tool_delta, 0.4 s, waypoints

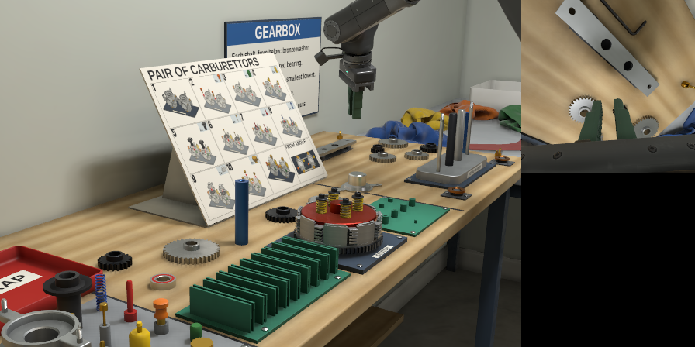R 233 284 1669, 4 97 22, -25 -20 95, 15. Base. Camera 394, 0 26 97, 100 -1 0

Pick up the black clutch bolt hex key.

R611524539516516428500 B500500500
